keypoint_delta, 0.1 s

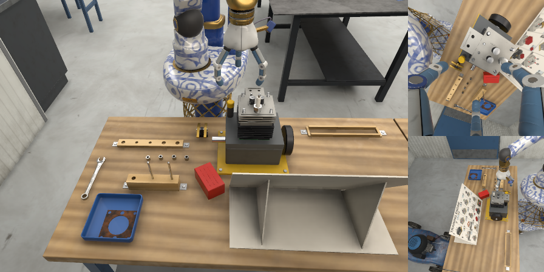R 80 411 657, 1 100 0, -6 0 -100, 106, tips 0 -64 147, 52 30 147, -50 29 147. Base. Camera 1450, -3 70 71, 100 4 0

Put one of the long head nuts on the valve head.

R477499495499500483501501518t500508500i490495500m510494500 B500500500
